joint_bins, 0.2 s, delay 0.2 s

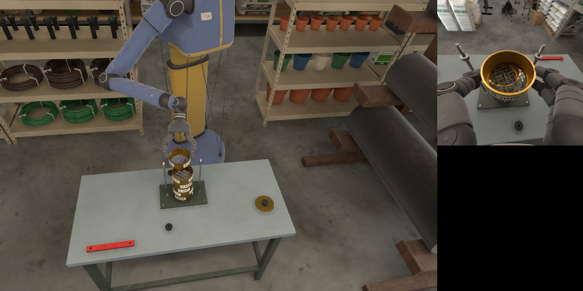R joints -8 48 -6 122 10 -71 142, 715 -572 264, 71 -45 -54, -53 -85 1, 97, tips 0 -64 176, 15 56 178, -15 54 178. Torso joints 931. Base. Camera 1546 -1017 1345, -53 44 -73, 57 81 8

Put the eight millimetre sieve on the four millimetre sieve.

133 128 124 122 129 130 128 138 128 128 128 128 128 128 128 128 128 128 128 128 128
